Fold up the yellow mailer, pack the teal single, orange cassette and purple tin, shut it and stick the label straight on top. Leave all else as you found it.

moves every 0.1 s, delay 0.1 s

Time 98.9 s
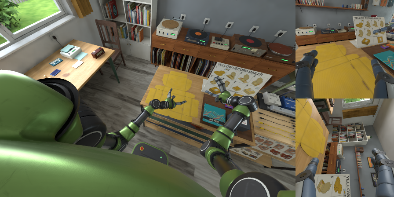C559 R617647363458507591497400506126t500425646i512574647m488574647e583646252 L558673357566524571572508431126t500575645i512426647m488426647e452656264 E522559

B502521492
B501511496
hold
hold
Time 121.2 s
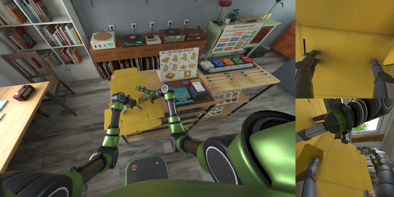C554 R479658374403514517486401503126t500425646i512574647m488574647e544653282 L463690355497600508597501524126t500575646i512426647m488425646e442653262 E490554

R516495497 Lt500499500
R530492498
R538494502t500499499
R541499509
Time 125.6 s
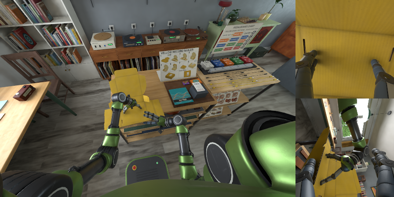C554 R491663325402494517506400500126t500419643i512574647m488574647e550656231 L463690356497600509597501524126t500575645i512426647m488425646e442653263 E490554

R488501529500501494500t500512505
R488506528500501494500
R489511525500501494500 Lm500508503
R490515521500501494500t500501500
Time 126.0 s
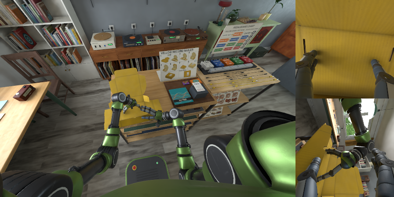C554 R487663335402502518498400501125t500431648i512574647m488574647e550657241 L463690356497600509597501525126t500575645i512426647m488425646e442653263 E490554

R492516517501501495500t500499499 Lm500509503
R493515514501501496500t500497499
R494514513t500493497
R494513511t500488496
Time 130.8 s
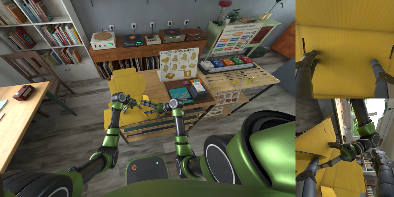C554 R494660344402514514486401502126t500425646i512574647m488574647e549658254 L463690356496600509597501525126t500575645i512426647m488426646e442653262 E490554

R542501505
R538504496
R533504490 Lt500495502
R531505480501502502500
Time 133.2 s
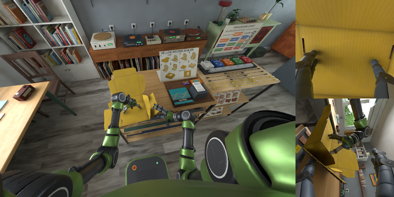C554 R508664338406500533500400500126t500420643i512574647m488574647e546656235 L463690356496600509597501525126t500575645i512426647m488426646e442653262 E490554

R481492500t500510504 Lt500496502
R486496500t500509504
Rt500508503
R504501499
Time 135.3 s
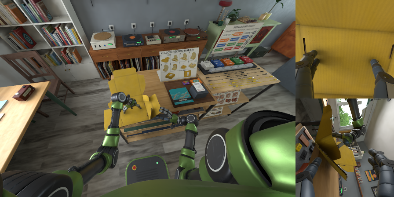C554 R523670335407489536511401498109t500436646i512562647m488562647e542656236 L463688355496600508597502524124t500572647i512426647m488436650e442653263 E490554

R537462511479518501500t500511500i500489500m500489500 L483452508509509502500t500503499m500493498
R528461522476521502500t500512500i500488500m500488500 L469450515514515504500m500488496
R517466529475522502500t500512500i500487500m500487500 L455455523519522507500t500504498
R509471531475522503500t500512500i500488500m500488500 L447462529523527508500t500502499m500493498
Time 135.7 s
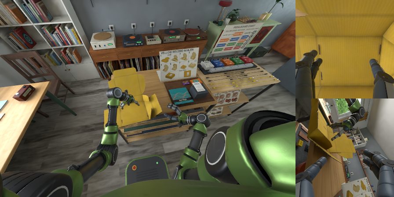C554 R535658341418500557515403521083t500449646i512549647m488549647e542657240 L456672359495598521599502512126t500574646i512426647m488431648e440651267 E490554

R502476530476523503500t500512500i500488500m500488500 L446471532525529509500
R498479529477523504500t500512500i500488500m500488500 L448477531526530510500
R493482527478524505500t500503500i500497500m500497500 L452482529526529511500
R489485525479524506500t500514498i500489499m500489499 L456485527525529510500
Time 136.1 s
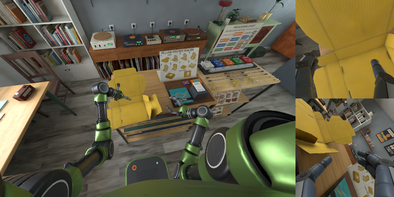C554 R537650352436517575527414543055t500463646i512535647m488535647e546658244 L437661371498586551597515478126t500575645i512426647m488426647e433649271 E490554

R483489522479524506500t500502500i500499500m500499500 L460487525525529510500
R479492520480524507500t500513497i500490498m500490498 L463489523525529510500
R474495517480524508500t500498501i500500501m500500501 L467491519525528510500
R470498513481524510500 L470492516525528510500
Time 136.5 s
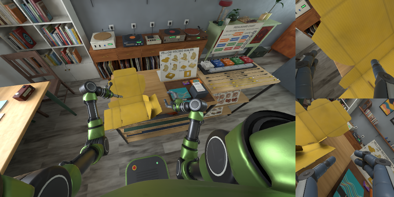C554 R531647361458534584548429552040t500472644i512529646m488529646e549658250 L423657381511567573581536454126t500575645i512426647m488426647e426647273 E490554

R463502508481524511500i500503501m500503501 L472493512525527509500
R457506503481524512500i500501500m500501500 L474494508525527509500
R449512498480524513500 L476496504525527509500
R443517493480523513500 L478499501525527510500
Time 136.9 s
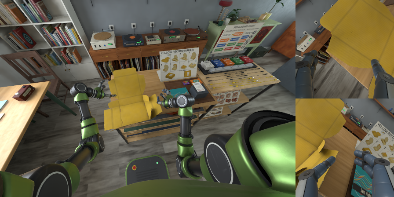C554 R518648364478551584571449549046t500468646i512531647m488531647e549658254 L413654385532545583558560445126t500575645i512426647m488426647e420645274 E490554

R438524488481521514500 L480502498526526510500
R436530484482519514500 L482504495526525510500
R438538482484516513500 L485507490526525510500
R442543482486513511500 L487509488526525510500
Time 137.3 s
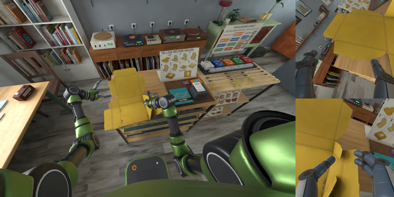C554 R493659359491568572590475535046t500468646i512531647m488531647e547658256 L406655384557522579529585455126t500575645i512426647m488426647e414643276 E490554

R453549485489510508500 L490515484525525511500
R464551489492507506500 L493519482525524511500
R479549495495504504500 L500525480525524512500
R490544499498502502500 L507530479524523511500
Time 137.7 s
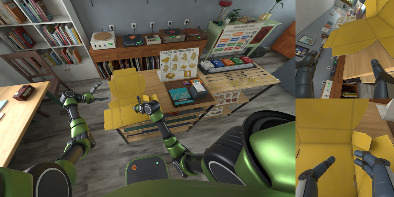C554 R479675355492575566595485528046t500468646i512531647m488531647e547658255 L404660379575509565509596475126t500575645i512426647m488426647e410641276 E490554

R498535501499501501500 L516529482519518509500
R501528500 L522525486513511507500
R502521499 L519515492506505504500
R502516499
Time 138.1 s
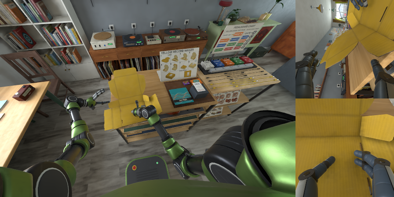C554 R478687355493576565596487526046t500468646i512531647m488531647e548658254 L409670373586505550496600497126t500575645i512426647m488426647e411642274 E490554

R502511498
L501500500500500500500
hold
hold
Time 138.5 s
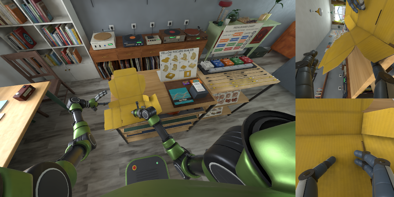C554 R477688356491575566596488526044t500470645i512531647m488531646e548658254 L410671373587505549496600498126t500575645i512426647m488426647e411642275 E490554

Rt500497501
hold
Rt500496501
hold
hold
Rt500495502 L501499501
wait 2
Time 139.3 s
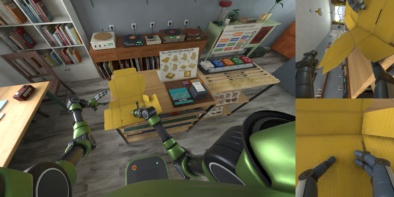C554 R477688356491575565596489527044t500470645i512531647m488531646e548658254 L410671374587505549496600498126t500575645i512426647m488426647e411642276 E490554

Rt500494502m500499501 L501500500
hold
L500498498
Rt500494501 L498494496
L500489492500499501500
Rt500493501 L504485487499496502500
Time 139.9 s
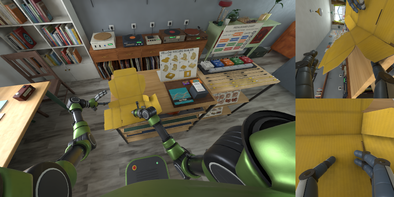C554 R477688356491575566596489527044t500469646i512531647m488530647e548658254 L410670373587505550495600498126t500575645i512426647m488426647e412643274 E490554

L513482482498493503500
L522479479497490504500
L529478479497489504500
Rt500493501m500501500 L532479482497490503500
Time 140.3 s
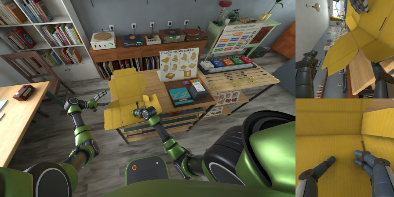C554 R477688356491575566596488526044t500469645i512531647m488530647e548658254 L415664367581511557491599494126t500575645i512426647m488426647e420650263 E490554

L533481487498494502500
R502510499t500493501 L533484492
Rt500492501 L534487496
L535491500
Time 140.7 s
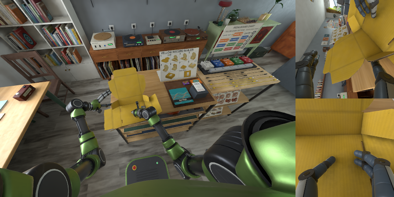C554 R477688356491575566596488526045t500469645i512531647m488530647e548658254 L426657363576515563489599491126t500575645i512426647m488426647e427654257 E490554

L534495504
Rm500502500 L532499508
Rt500492502 L528503511
L524506512
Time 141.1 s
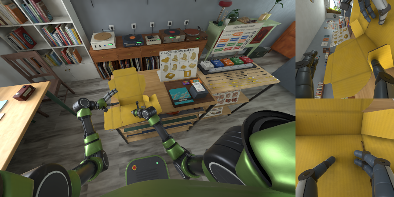C554 R477688356491575565596488526045t500468645i512531647m488530646e548658254 L438656364577514563489599491126t500576645i512426647m488426647e431655256 E490554

L519507512t500499501
L514506510
L505502504
Rt500491502 L493496495
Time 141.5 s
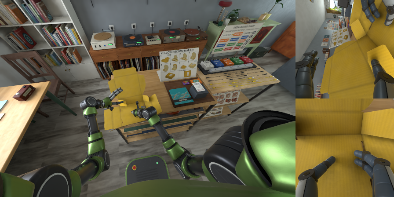C554 R477688356491575565596489527045t500468645i512531647m488531646e548658254 L444658368577514563489599491126t500575646i512426647m488426647e432654257 E490554

L480492487t500499500
L469492483
L462497485
Rm500500501 L458503491t500501499
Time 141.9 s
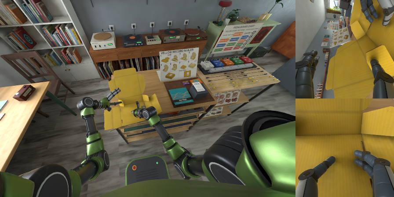C554 R477688356490575565596489527046t500468646i512531647m488532646e547658254 L436656364577514563489599491126t500574646i512426647m488426647e429655255 E490554

Rm500499500 L460508497
L466511502
L469509500
L468503492500499501500
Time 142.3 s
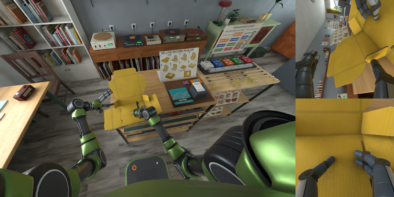C554 R477688356491575565596489526046t500468646i512531647m488531647e548658254 L423658363577514563490599491126t500575645i512426647m488426647e425653258 E490554

L465501476
Rt500491501 L466505459500499501500
L472511444501499502500
L480516434501498502500
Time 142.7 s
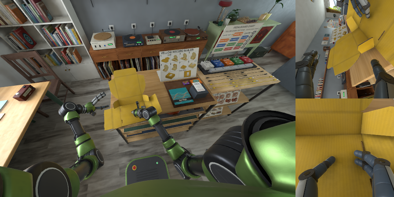C554 R477688356490575565596489527046t500468645i512531647m488531646e548658254 L410661351576515564488599491126t500575645i512426647m488426647e424654252 E490554

L492518428501498502500
L502517426
Rm500499500 L513515426501499501500
L523512428501499501500
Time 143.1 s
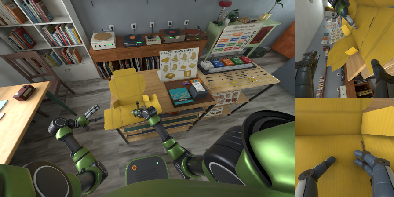C554 R477688356491575565596489526046t500468645i512531647m488531646e548658254 L408666328574515566486599492126t500575645i512426647m488426647e436658237 E490554

L534508435
Rt500490502 L544502444
L547498464500502498500
L545496489498504496500
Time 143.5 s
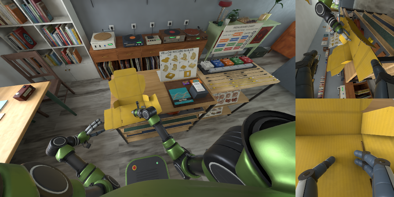C554 R477688356491575565596489526046t500468645i512531647m488531646e548658255 L420668306573516567486599493126t500575645i512426647m488426647e455656224 E490554

L531494513498505496500
Rt500491501 L512491530
L499488538
L499488539
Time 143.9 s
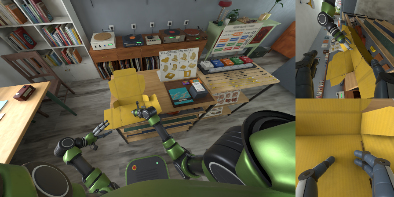C554 R477688356491575566596489526046t500467646i512531647m488531646e547658255 L429666310576514563489599491126t500575645i512426647m488426647e452657223 E490554

Rt500491501 L506489537
L512490535
L517492532t500500501
L521493529
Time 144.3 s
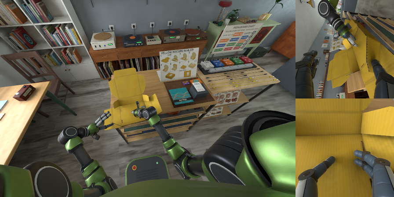C554 R477688356491575565596489526046t500468645i512531647m488531646e548658254 L432662323576514563489599491126t500575645i512426647m488426647e445658227 E490554

L525495524
L528496520
Rm500501500 L531498515t500499500
L532500509t500498500
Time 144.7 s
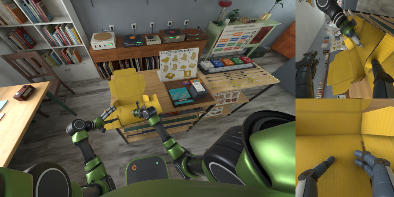C554 R477688356491575565596489526046t500468645i512531647m488531646e548658254 L441660331576514563489599491126t500576646i512426647m488426647e444658227 E490554

L531501503500502500500
L530503498500506499500
Rm500500501 L528504495500511499500
L524505492500514500500
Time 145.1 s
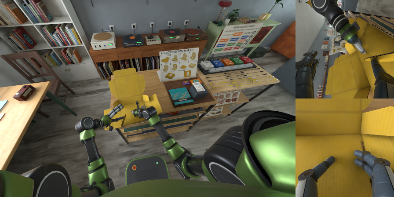C554 R477688356491575565596489526046t500468645i512531647m488531646e547658254 L452660332579514560489599492126t500575645i512426647m488426647e444658225 E490554

Rt500491502 L520505490500515500500
L517506489500514500500
Rm500501500 L513505490500511500500
L508504493500507500500
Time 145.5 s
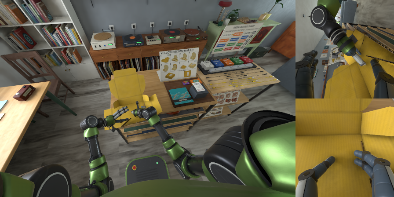C554 R477688356491575566596489526046t500468646i512531647m488531647e547658254 L459662329588514545487599494126t500574646i512426647m488426647e443658227 E490554

L504502496
L502501498t500501500
L497499502500498500500
Rt500491501 L490496509500492500500
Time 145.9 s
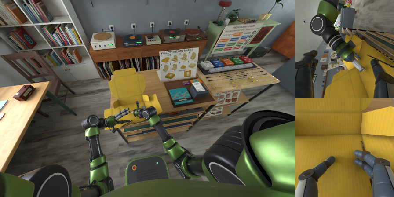C554 R477688356491575565596489526046t500468646i512531647m488531647e547658254 L461663327590514542487599495126t500575646i512426647m488426647e443658226 E490554

L481494514500485500500
L473493515500480500500
L466493511500481500500
L461494506500487499500
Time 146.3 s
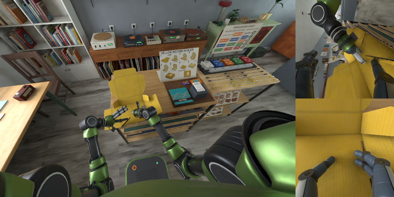C554 R477688356491575565596489526046t500468645i512531647m488531647e547658254 L454661332581514557488599492126t500575646i512426647m488426647e444658225 E490554

L460497499
L461500492
L466502486
L472504482
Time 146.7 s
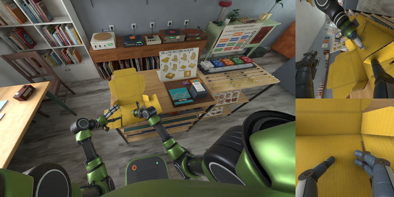C554 R477688356491575565596489526046t500468645i512531647m488531647e548658254 L440660331576513563490599491126t500575646i512426647m488426647e444658228 E490554

L481503484
L490502490
hold
hold
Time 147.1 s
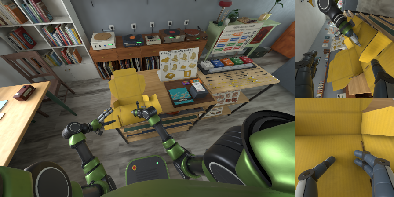C554 R477688356491575565596489526046t500468645i512531647m488531647e548658255 L433661326576513563490599492126t500575646i512426647m488426647e445658227 E490554

hold
hold
L500501500
L499502501
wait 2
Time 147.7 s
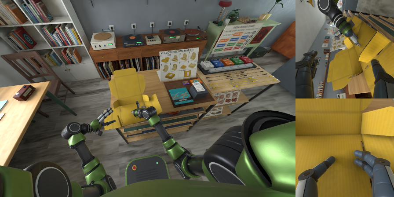C554 R477688356491575565596489526046t500468645i512531647m488531647e547658254 L433661326576513563490599491126t500575646i512426647m488426647e445658228 E490554

hold
L494502483501499499500
L489505465503497497500
L484514448506495493500
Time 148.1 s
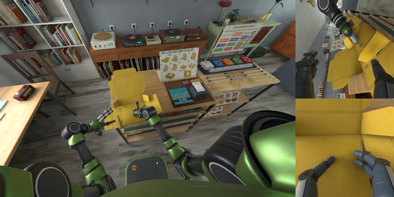C554 R477688356491575565596489526046t500468645i512531647m488531647e548658254 L432662323576513564490599492126t500575646i512426647m488426647e448657225 E490554

L485524444509493490500
L489540451513491487500
L495551467515489486500
L501548495513490487500
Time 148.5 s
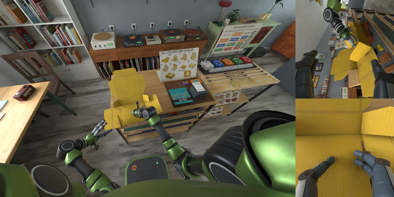C554 R477688356491575566596489526046t500468645i512531647m488531647e547658255 L427671305570495571503600504126t500575646i512426647m488426647e462655221 E490554

L505536519509493491500
L507519533505496495500
Rt500492502 L506506534
L501492523500498500500
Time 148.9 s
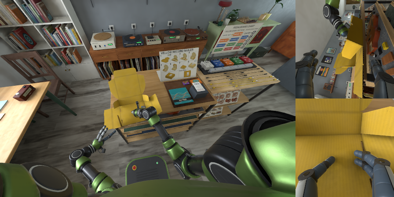C554 R477688356491575566596489526046t500468645i512531647m488531647e547658254 L428682311563479575513598516126t500575646i512426647m488426647e459655220 E490554

L498482512498499501500
L498476505496499503500
L502474504494500505500
L507473506492500506500
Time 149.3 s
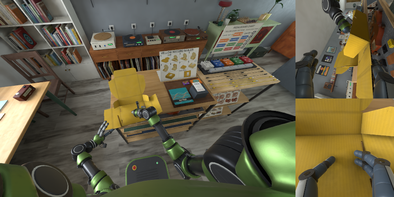C554 R477688356491575565596489526046t500468646i512531647m488531647e548658254 L428675315563484576510599512126t500576645i512426647m488426647e459655219 E490554

L511473507492500507500
L515474508492500507500t500497501
Rt500491501 L518476509493500506500t500495502
Rm500499500 L519481510495500504500
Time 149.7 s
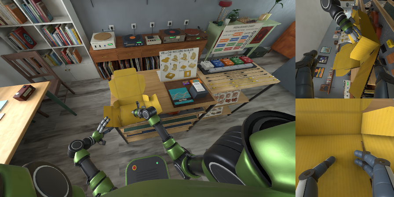C554 R477688356491575565596489526046t500468646i512531647m488531647e548658254 L432668318563496577502600503126t500580643i512426647m488426647e459654215 E490554

L519485510t500492503
L517489510t500492504
L516492511t500491504
L513496510
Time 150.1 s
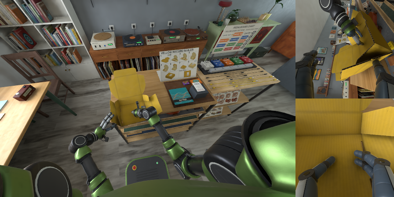C554 R477688356491575566596489526046t500468646i512531647m488531647e548658255 L439663321563501577499600500126t500578644i512426647m488426647e457654212 E490554

L511499508t500492503
L507500505
hold
L497501498
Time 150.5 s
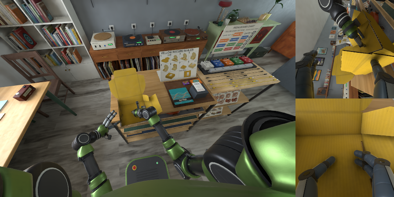C554 R477688356491575566596489526046t500468645i512531647m488531647e548658255 L442662323563501577499600500126t500574646i512426647m488426647e456654211 E490554

L490503494
L483507489t500497501
Rt500491501 L479511488
L477516488503500497500t500501500
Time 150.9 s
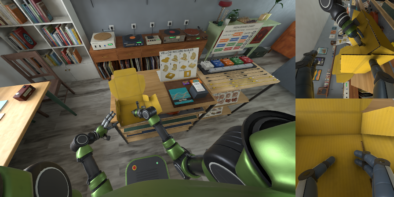C554 R477688356491575565596489526046t500468645i512531647m488531647e547658254 L438663321563500577499600500126t500570647i512426647m488426647e458654213 E490554

L478519490505500495500t500502499
L482521491507500494500t500503499
L486519493506500495500t500503499
L492513496504500497500t500503499
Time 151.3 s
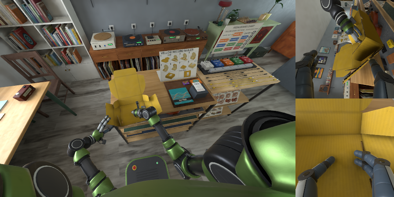C554 R477688356491575566596489526046t500468645i512531647m488531647e547658255 L430669317563492577505600506126t500572647i512426647m488426647e459655217 E490554

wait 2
Rt500492502
hold
R501509498t500499501i500496500m500496500 L499500499t500496500i500504500m500504500
R502504497t500511500i500488500m500488500 L493500489499499499500t500489500i500512500m500512500
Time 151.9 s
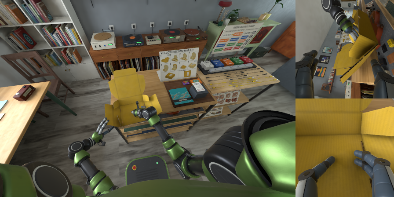C554 R477688356491575566596489526046t500468646i512531647m488531647e547658255 L429672316563489577507599509126t500574646i512426647m488426647e459655218 E490554

R502497495t500512500i500488500 L485498479498497499500t500489500i500512500
R503488492t500513500i500488500m500487500 L475492472495493495500t500490499i500511499m500510499
R502479490t500506500i500495500m500493500 L468486472492490490500t500490499i500511499m500510499
R502472489499500501500t500506500i500495500m500494500 L463480482488486484500t500489500i500511500m500510500
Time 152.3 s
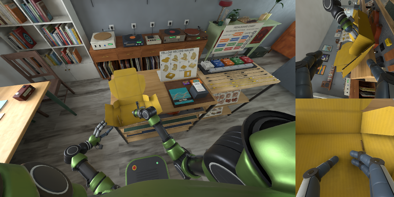C554 R478686354492576564596487527022t500479646i512518647m488520647e548658253 L423670308558490581510599505105t500562646i512440647m488440647e464654220 E490554

R502470489498500502500t500507497i500495498m500495498 L461478494486484480500t500488500i500513500m500511500
R504466490496500503500t500517493i500487495m500486495 L462479506485483478500t500488500i500513500m500512500
R507463491494501504500t500501500i500499500m500499500 L465481513484484477500t500489500i500512500m500511500
R511460494490502506500 L469484518484485478500t500488500i500512500m500512500
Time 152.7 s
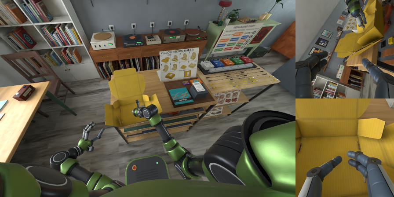C554 R479675350490578562596491527002t500491642i512510644m488511644e548658254 L409663307539493592534594493077t500548646i512455646m488453647e459656225 E490554

R516461497487502508500i500506503 L472485520484486478500t500488500i500512500m500512500
R522465504484501510500 L476487522484486479500t500488500i500512500m500512500
R527470509483499512500m500501500 L479489523484487479500t500488500i500512500m500512500
R531478515483498513500 L482490524484488480500t500495500i500502500m500504500
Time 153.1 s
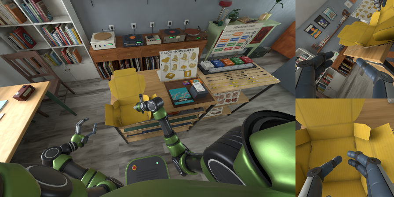C554 R485662350482585549596505526013t500485645i512515647m488515647e545657261 L398658315522504597559579483050t500534646i512468646m488466647e451657227 E490554

R534485518484498513500 L485491525483489480500t500491498i500506499m500507499
R537492520486497514500 L489492526483489480500t500496500i500503500m500504500
R540496520489497515500 L493492526482490480500t500496500i500504500m500505500
R542500519491498517500 L497493525482490480500t500492498i500506499m500507499
